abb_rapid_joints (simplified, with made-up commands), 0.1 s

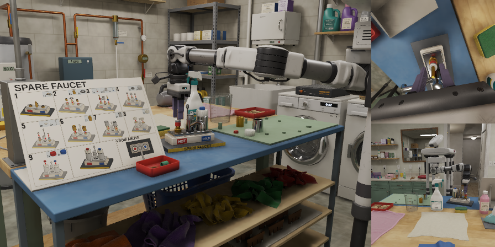R joints -80 99 91 70 82 93 108, 686 440 982, 0 0 -100, 99 -15 0, 32. Torso joints 650. Base. Camera -339 1082 1208, 82 -54 -21, -55 -84 1
MoveAbsJ [-79.6,98.9,90.9,69.7,81.5,92.5,108.2], v10, fine, tool0;
g_MoveTo 31.7;
Set_torso [650.0];
Set_base [0.0,0.0,0.0];

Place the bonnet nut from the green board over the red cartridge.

MoveAbsJ [-79.0,102.2,88.7,69.3,79.2,95.7,107.5], v300, fine, tool0;
g_MoveTo 45.7;
Set_base [-0.1,0.0,0.0];
